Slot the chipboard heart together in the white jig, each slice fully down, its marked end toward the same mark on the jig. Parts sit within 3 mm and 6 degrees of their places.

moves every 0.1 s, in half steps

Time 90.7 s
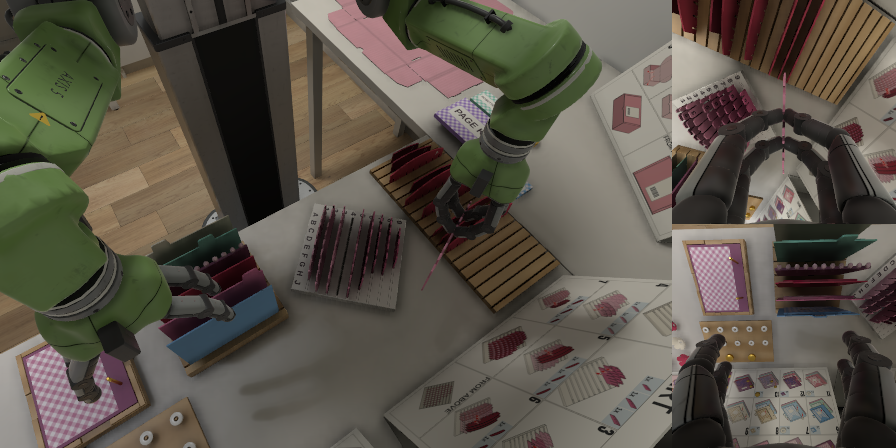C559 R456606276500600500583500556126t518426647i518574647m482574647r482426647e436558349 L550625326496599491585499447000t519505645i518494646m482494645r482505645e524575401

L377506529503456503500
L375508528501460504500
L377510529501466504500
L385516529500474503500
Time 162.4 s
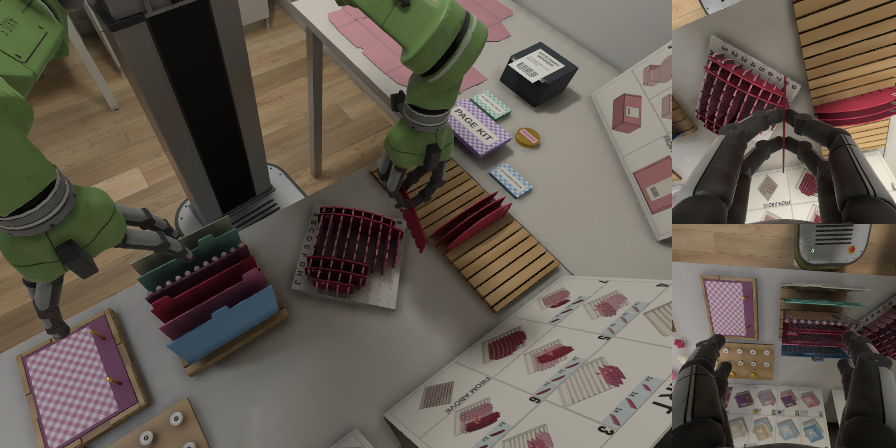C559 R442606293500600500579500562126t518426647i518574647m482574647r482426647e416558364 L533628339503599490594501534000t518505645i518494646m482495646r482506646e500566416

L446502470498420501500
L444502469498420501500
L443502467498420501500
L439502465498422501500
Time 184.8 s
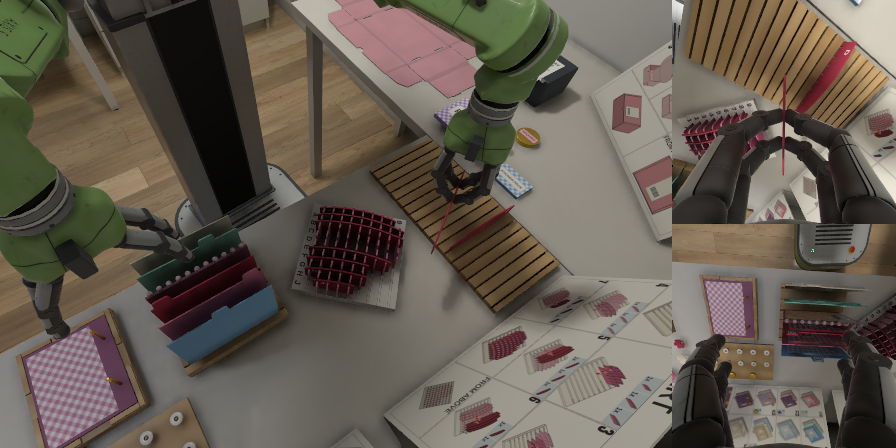C559 R442606293500600500579500562126t518426647i518574647m482574647r482426647e416558364 L554628342501599489592495461000t518505645i518494645m482494646r482506645e511564413

L432496482501420504500
L436496484501420504500
L439496484498422504500
L442498484498422504500e476500497
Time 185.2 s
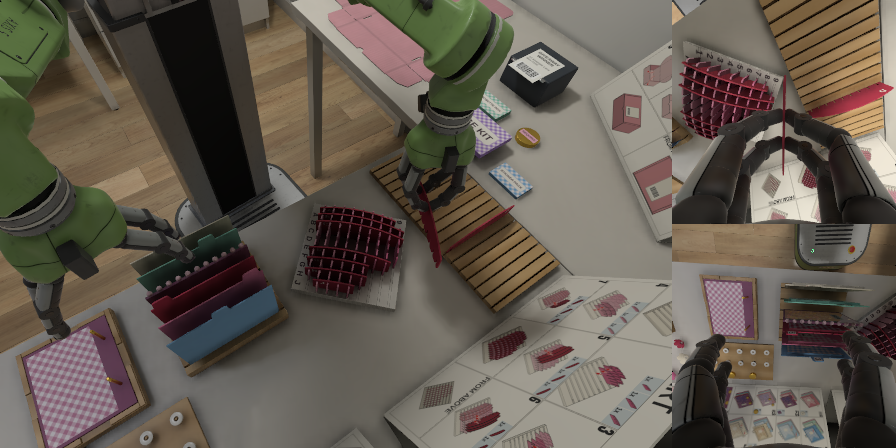C559 R442606293500600500579500562126t518426647i518574647m482574647r482426647e416558364 L540628338505599490598497520000t518505645i518494645m482494646r482506645e503563414

L442500484500420503500
L439502484498420504500
L436502484498420504500
L432504482498420504500
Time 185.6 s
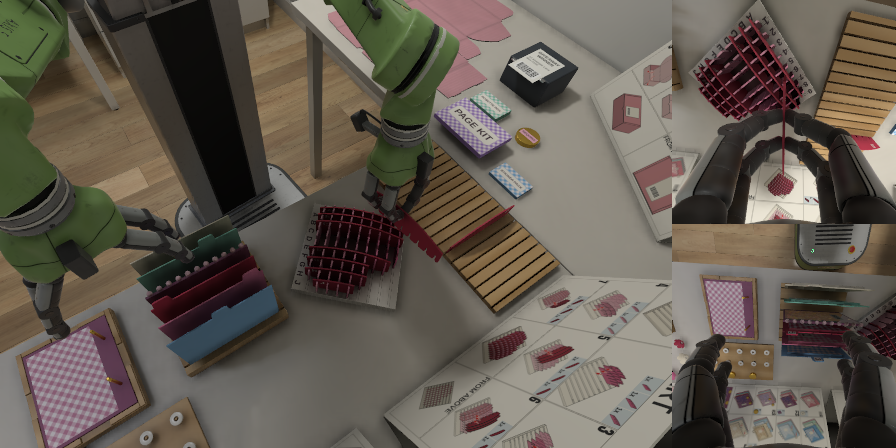C559 R442606293500600500579500562126t518426647i518574647m482574647r482426647e416558364 L527628334508599493570499572000t518505645i518494645m482494646r482506645e498562412

L431502480497422503500
L431502480497430503500
L433502480498440501500
L446506486498458501500
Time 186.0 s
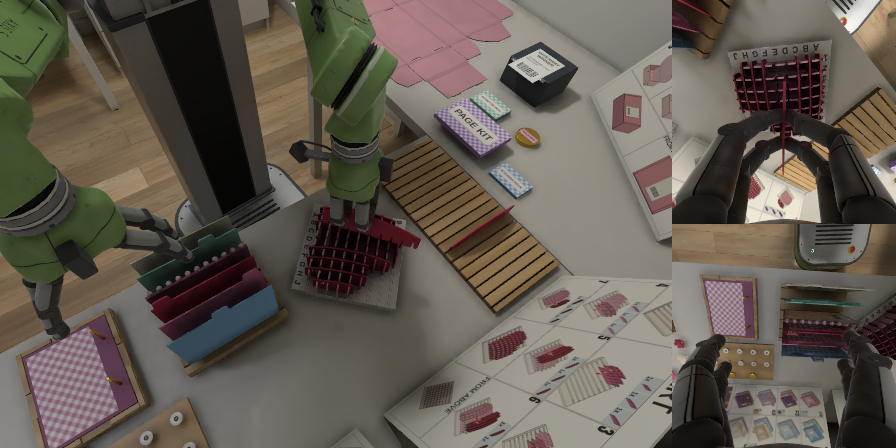C559 R442606293500600500579500562126t518426647i518574647m482574647r482426647e416558364 L512629329510599496528501596000t518505645i518494645m482494646r482506645e494560408

L461506491498476501500
L479506497
L493504501
L500502503498500501500
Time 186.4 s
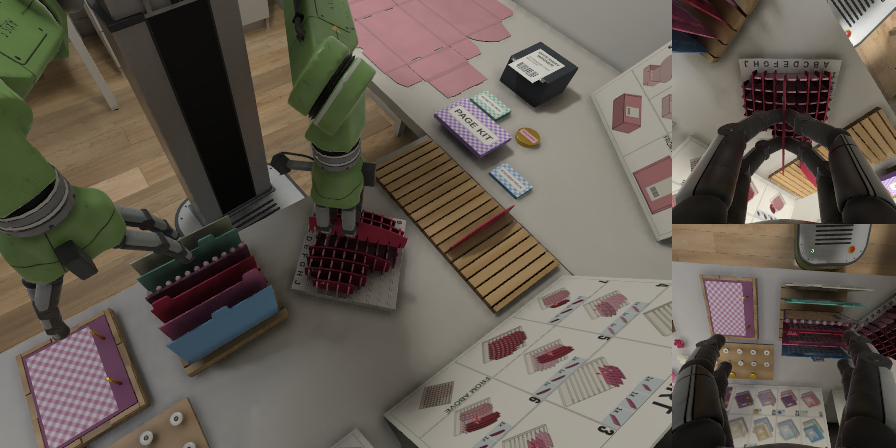C559 R442606293500600500579500562126t518426647i518574647m482574647r482426647e416558364 L508631328510599497521501598000t518505645i518494645m482494646r482506645e492559407

hold
Lr500459467
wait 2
L501500502
L503504503497500500500
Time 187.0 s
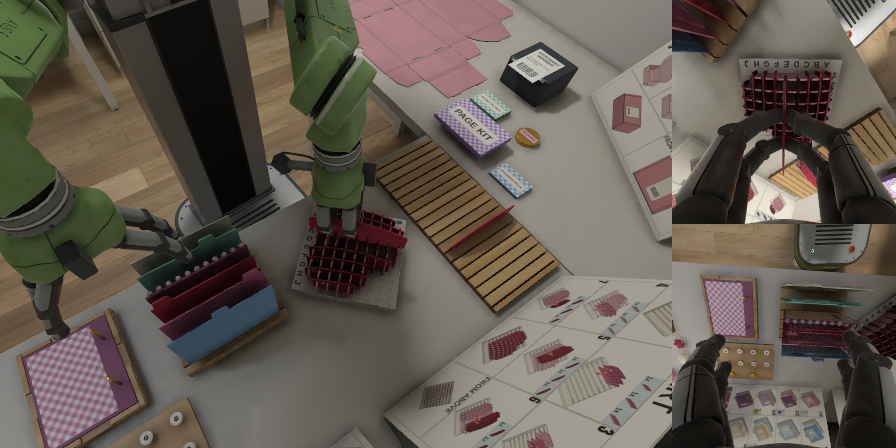C559 R442606293500600500579500562126t518426647i518574647m482574647r482426647e416558364 L508631328509599496521502598000t518505645i518494645m482494646r482506645e492559407

L504506505496500501500
L504508505
L501510504
L500510503
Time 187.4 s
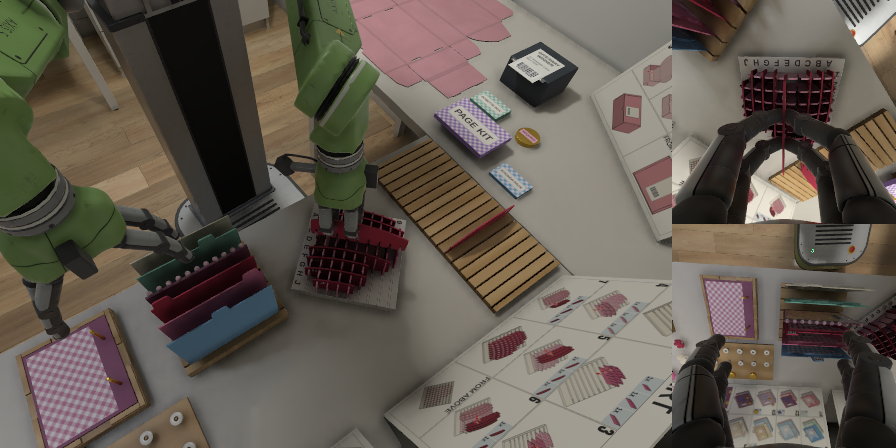C559 R442606293500600500579500562126t518426647i518574647m482574647r482426647e416558364 L509633328509599494521504598000t518505645i518494645m482494646r482506645e492561408

L500508503
L500508503
L500510503
L500510503
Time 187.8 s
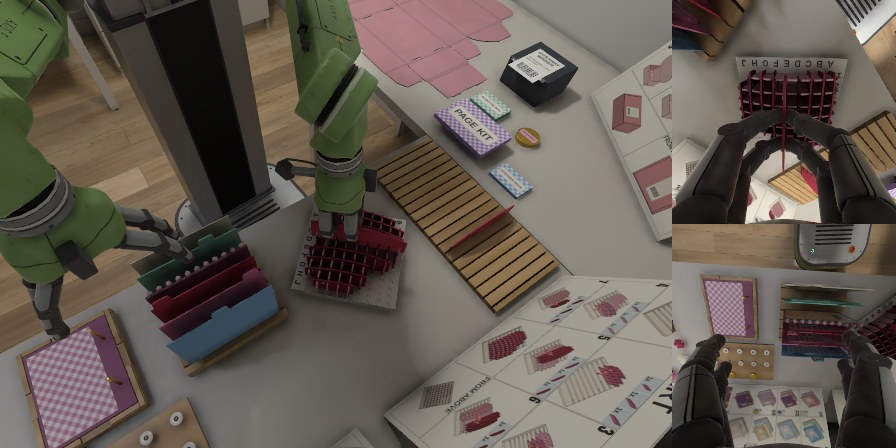C559 R442606293500600500579500562126t518426647i518574647m482574647r482426647e416558364 L509635328509599494521504598000t518505645i518494645m482494646r482506645e492561408

L500508503
L500508503
L500508503
L500510503
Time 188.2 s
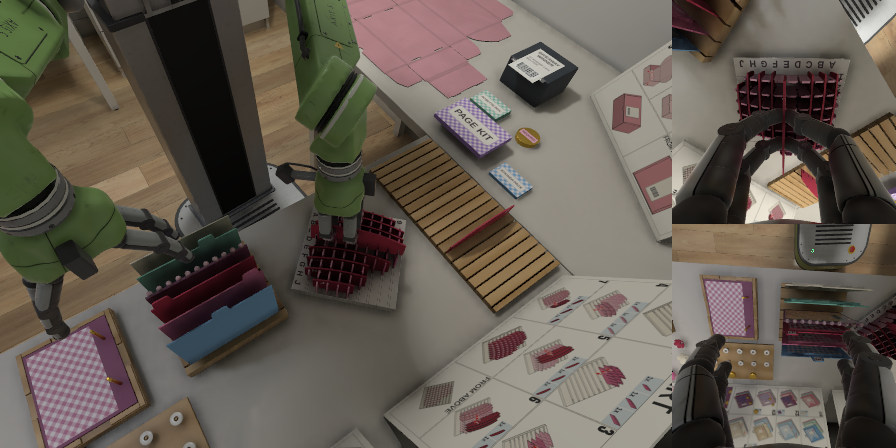C559 R442606293500600500579500562126t518426647i518574647m482574647r482426647e416558364 L509637329509599495521504598000t518505645i518494645m482494646r482506645e492562408

L500510503
L500510503
L501508502
L500508503
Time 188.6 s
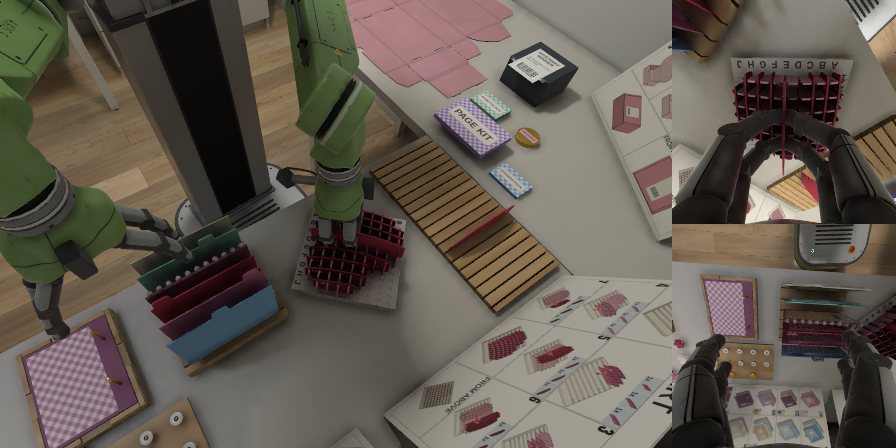C559 R442606293500600500579500562126t518426647i518574647m482574647r482426647e416558364 L509640329509599495521503598000t518505645i518494645m482494646r482506645e492563407

L500510503
L500510503
L500508503
L500508503
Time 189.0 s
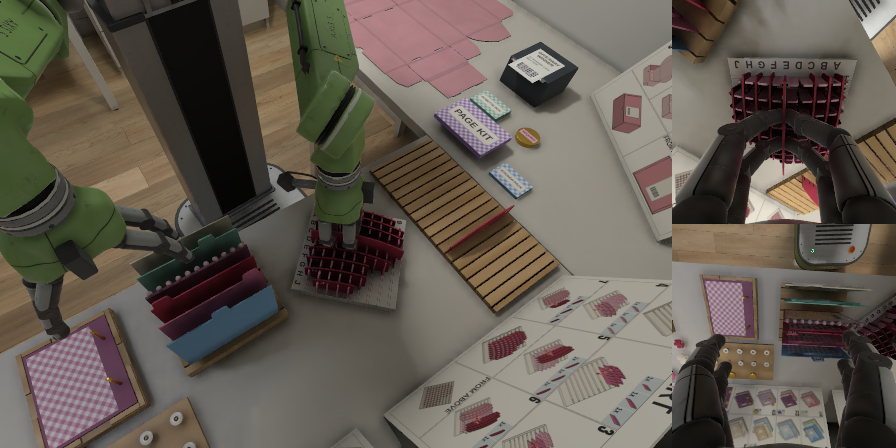C559 R442606293500600500579500562126t518426647i518574647m482574647r482426647e416558364 L509642329509599495521503598000t518505645i518494645m482494646r482506645e492563407

L500510503
L500510503
L500508503
L500508503
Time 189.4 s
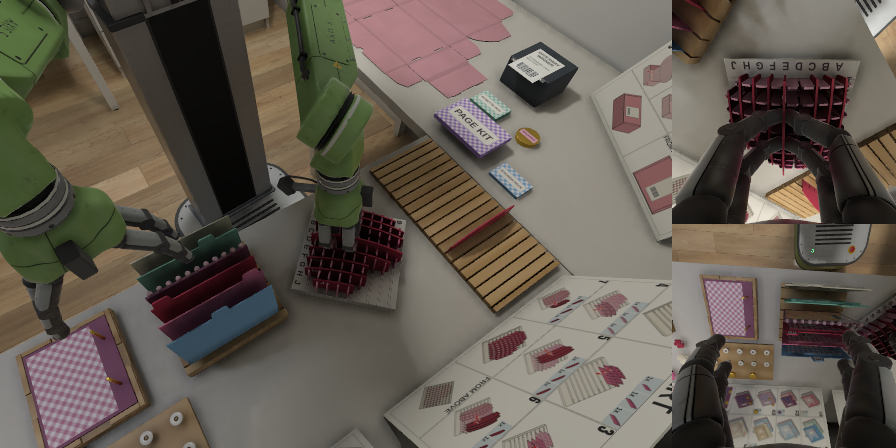C559 R442606293500600500579500562126t518426647i518574647m482574647r482426647e416558364 L509644329509599495521503598000t518505645i518494645m482494646r482506645e492564407

L500506503
hold
L500500503
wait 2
Lt500484492i500525486m500525486r500477487
L500496503t500501500i500501500m500501500r500499500
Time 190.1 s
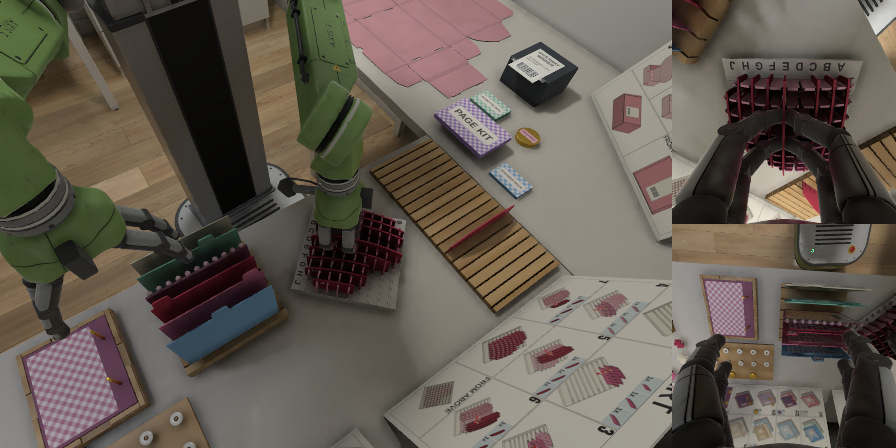C559 R442606293500600500579500562126t518426647i518574647m482574647r482426647e416558364 L509645329509599494521504598000t518505645i518494645m482494646r482506645e492564407

Li500499500m500499500r500501500
L500496503t500501500i500499500m500499500r500501500
L500496503t500501499i500499499m500499499r500501499
L500494503t500502499i500498499m500498499r500502499
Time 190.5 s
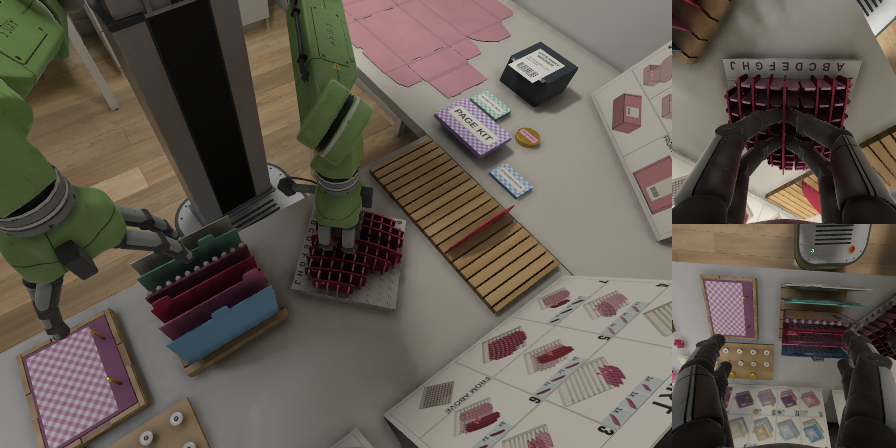C559 R442606293500600500579500562126t518426647i518574647m482574647r482426647e416558364 L509645329509599494521504598001t518508646i518491646m482492646r482508646e492564407

L501492502t500506500i500495500m500494500r500505500
L501488502t500506501i500494501m500494500r500506501
L498484501t500504501i500496501
L503482503t500499501i500501501m500501501r500499501
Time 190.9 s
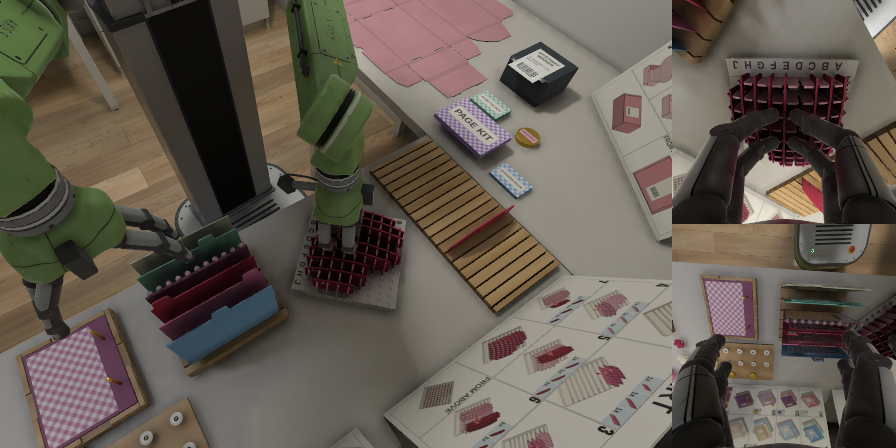C559 R442606293500600500579500562126t518426647i518574647m482574647r482426647e416558364 L509643328509599494521504598011t518514646i518486646m482486646r482513646e492564407

L519480507500512500500t500497499i500505498m500506498r500495498
L539478512500524500500t500487494i500521490m500521490r500479490
L557482517502540499500t500499500i500503499m500503499r500497499
L571486518502556499500t500491496i500514494m500513494r500487494
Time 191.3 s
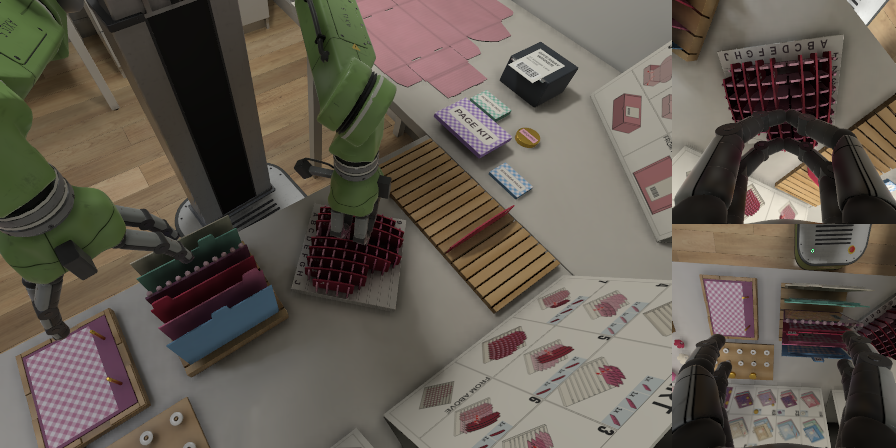C559 R442606293500600500579500562126t518426647i518574647m482574647r482426647e416558364 L514639330508599493533504594000t518508644i518495643m482494643r482506643e495563409

L578490520502570499500t500504503i500494504m500495503r500505503
L581490521502576499500t500500501i500500501m500501500r500499500
L578492520502580499500t500501501i500499501m500500501r500500501
L574494519502582499500t500501501i500496502m500497502r500503502
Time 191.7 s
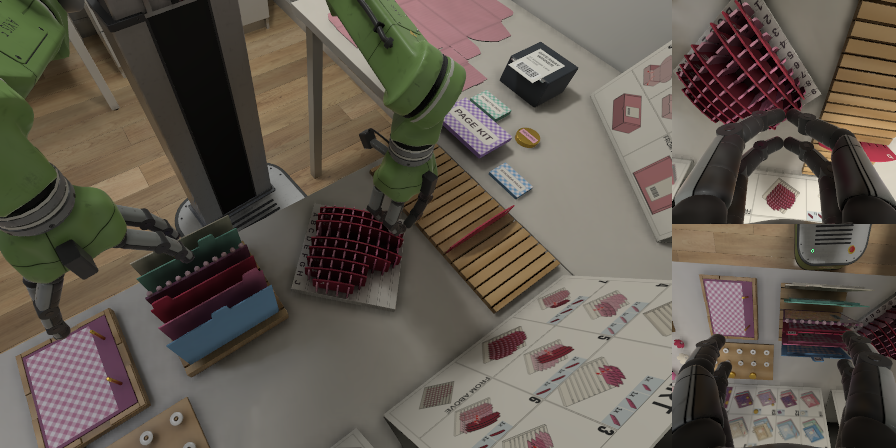C559 R442606293500600500579500562126t518426647i518574647m482574647r482426647e416558364 L533637334504600491581502559000t518509646i518494645m482493645r482507645e501565411

L571494518499580498500
L568496518499580498500
L568500518500582497500i500498500
L570500517500582497500r500501500
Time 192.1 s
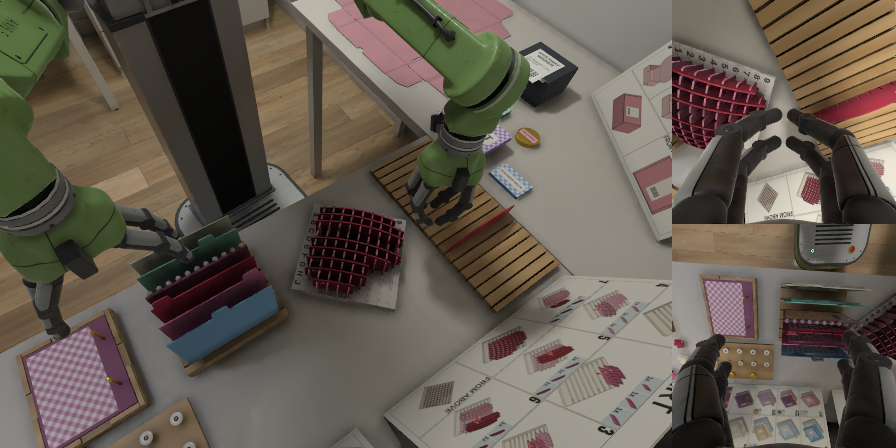C559 R442606293500600500579500562126t518426647i518574647m482574647r482426647e416558364 L548637338498599490600502502005t518511647i518490647m482490647r482510647e509565409

L571502518500580497500
L575504520497580497500
L578506520497580497500
L582506519499578498500
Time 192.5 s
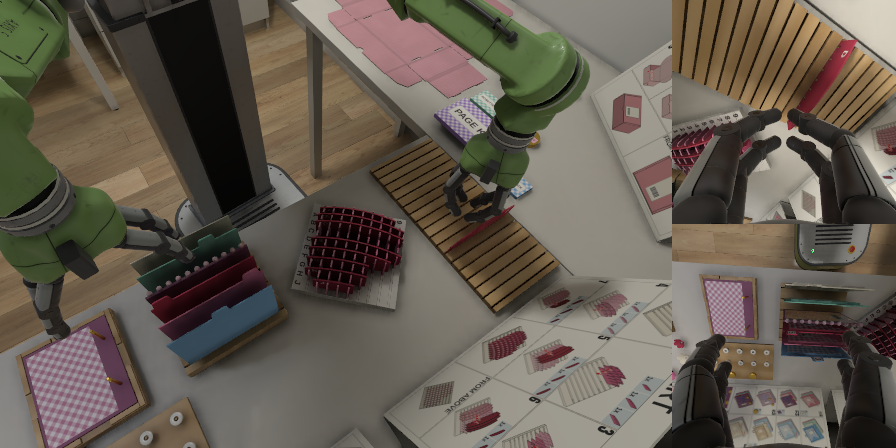C559 R442606293500600500579500562126t518426647i518574647m482574647r482426647e416558364 L565638342493599492583501445005t518511647i518489646m482490647r482511647e520563406

L579512519499566498500
L568518518497550497500
L547524512499530496500
L528524508500514497500
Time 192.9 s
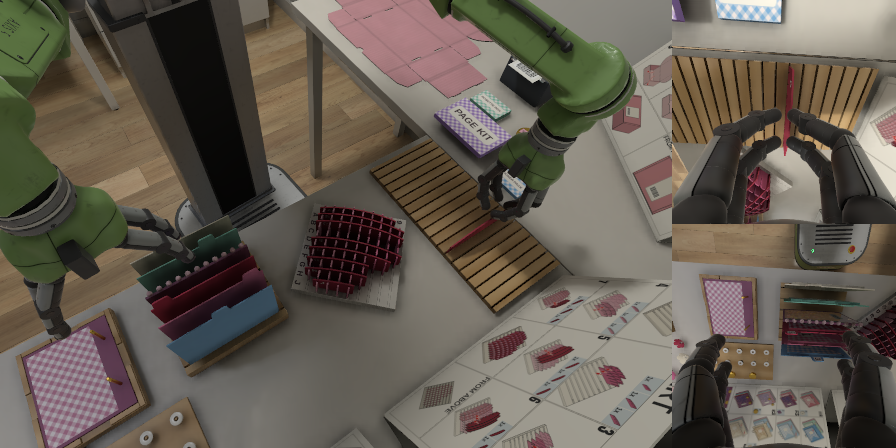C559 R442606293500600500579500562126t518426647i518574647m482574647r482426647e416558364 L579642345491599494557500418005t518511647i518489646m482490647r482511647e532558401

L511516507
L503506503
L497502503499500498500
L496500501
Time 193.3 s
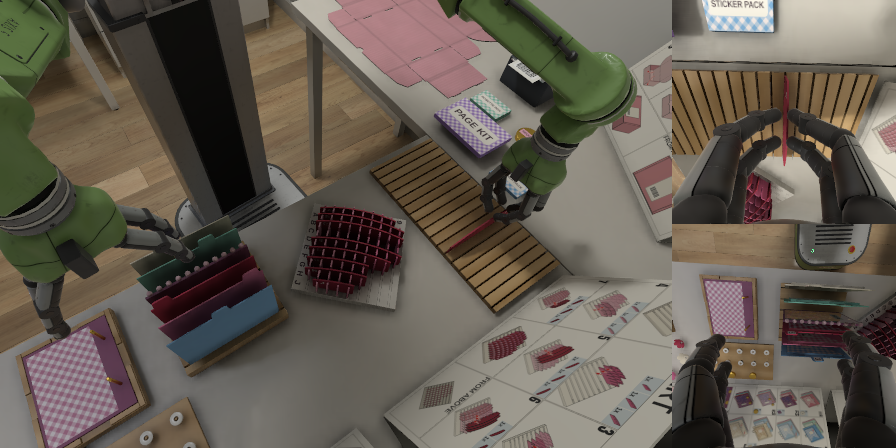C559 R442606293500600500579500562126t518426647i518574647m482574647r482426647e416558364 L581645345491599495555500416005t518511647i518489646m482490647r482511647e534556400

hold
hold
hold
L499504496
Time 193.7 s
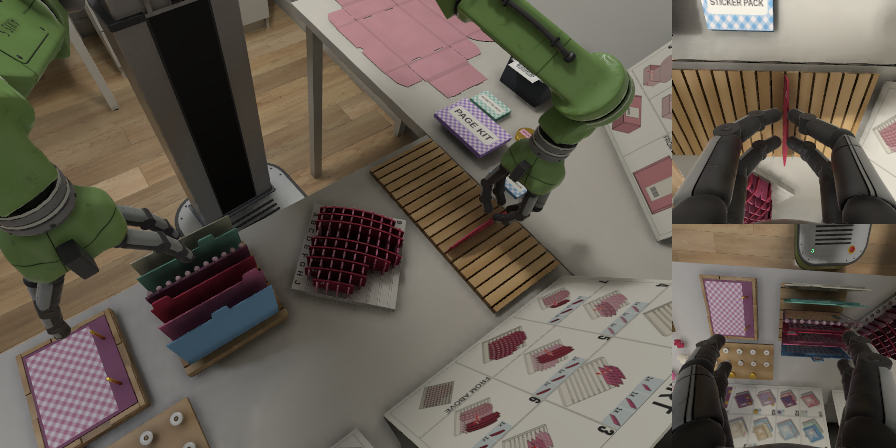C559 R442606293500600500579500562126t518426647i518574647m482574647r482426647e416558364 L581645345491599494555500416005t518511647i518489646m482490647r482511647e534557400

L499508493
L499510496
L497510500e508486491
L494506505
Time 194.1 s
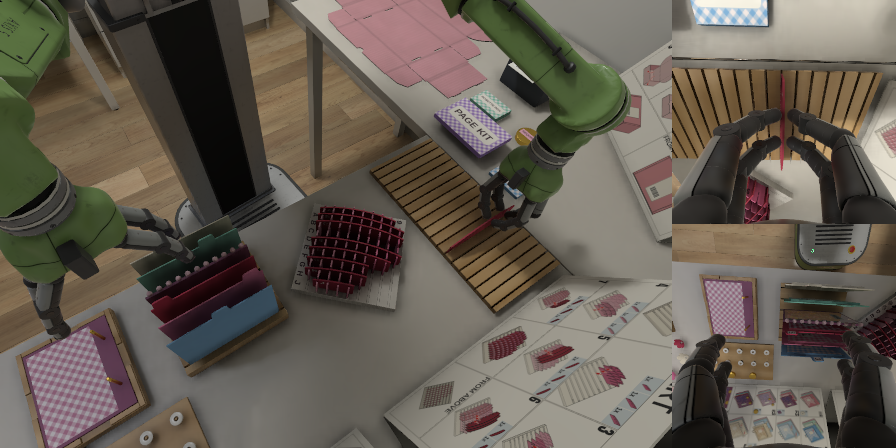C559 R442606293500600500579500562126t518426647i518574647m482574647r482426647e416558364 L581648344491599494555500416005t518511647i518489646m482490647r482511647e536554397

L494502508
L494504508
L494504508
L497502505
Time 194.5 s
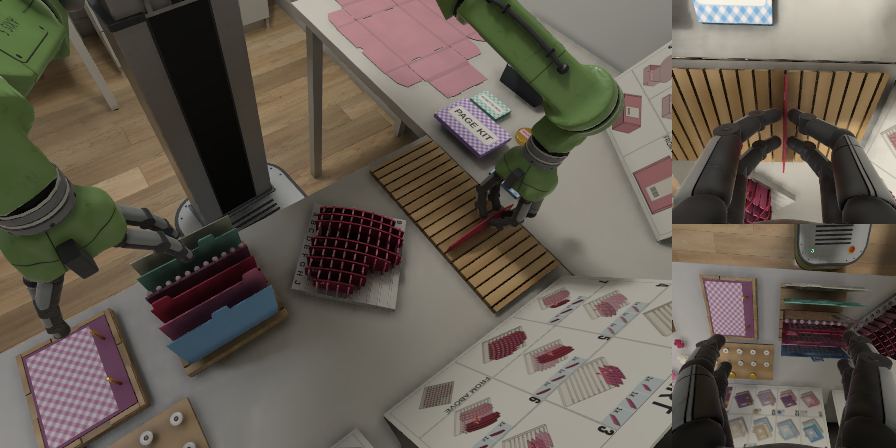C559 R442606293500600500579500562126t518426647i518574647m482574647r482426647e416558364 L580649345491599494555500416005t518511647i518489646m482490647r482511647e535555398

L498502501t500497500i500502500m500503500r500497500
Lt500495500i500504500m500505500r500495500
Lt500495500i500504500m500506500r500495500
Lt500495500i500505500r500495500
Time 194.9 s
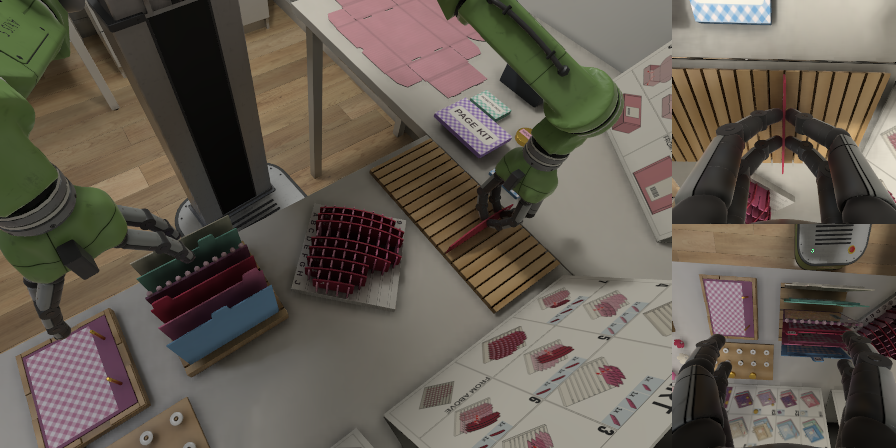C559 R442606293500600500579500562126t518426647i518574647m482574647r482426647e416558364 L580649344491599494555500416000t518507647i518491647m482492648r482508647e536555398

Lt500493497i500509496m500510495r500490496
Lt500481488i500527484m500528482r500472483
Lt500470478i500541468m500542466r500459467
Lt500468476i500543464m500544462r500457463
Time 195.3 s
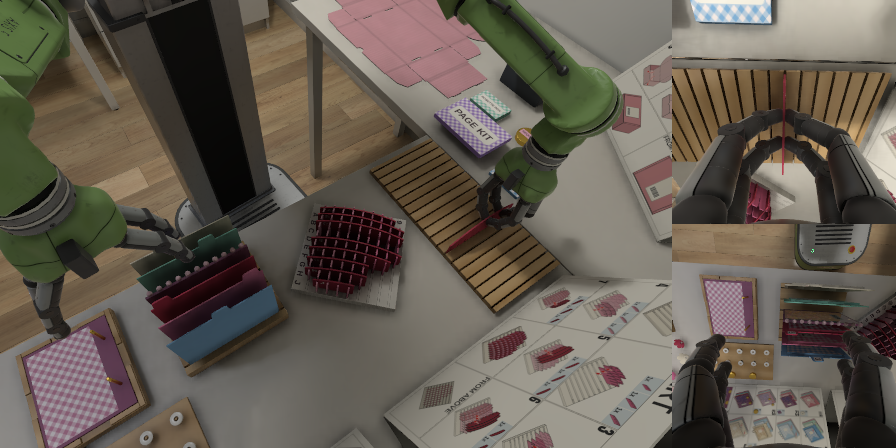C559 R442606293500600500579500562126t518426647i518574647m482574647r482426647e416558364 L580649345491599494555500416000t518505646i518494646m482494646r482505646e535555398

L498494504i500542465m500544463r500458464
L497482503t500470478r500458465
L497468503i500542466m500543464
L493452501
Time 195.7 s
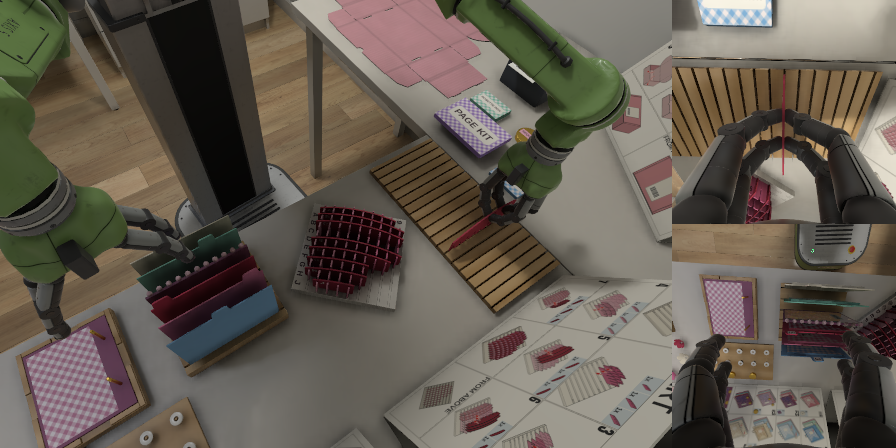C559 R442606293500600500579500562126t518426647i518574647m482574647r482426647e416558364 L580645345492599494555500416000t519505645i518494645m482494646r482505646e534556399

L487440498
L474430491e475502508
L459430485500494500500
L436450486501468502500
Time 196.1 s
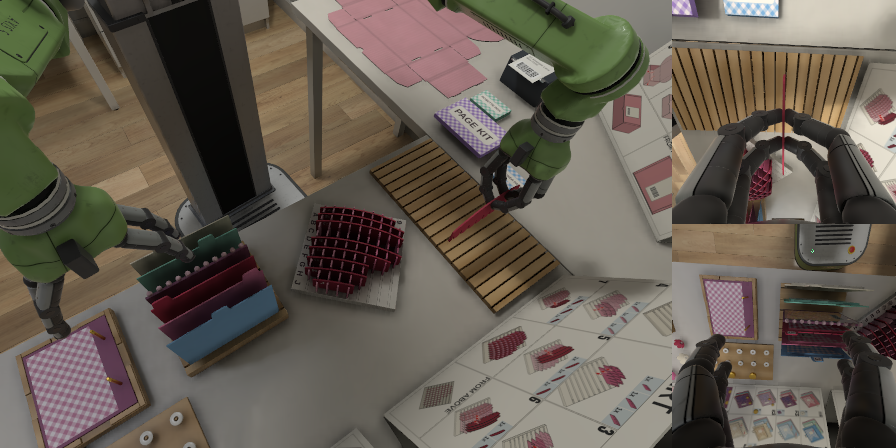C559 R442606293500600500579500562126t518426647i518574647m482574647r482426647e416558364 L574631342493600493559499419000t519505645i518494645m482494646r482505646e528557402

L417472489501442502500
L413486490501428502500
L418494491500422503500
L427496491500420503500
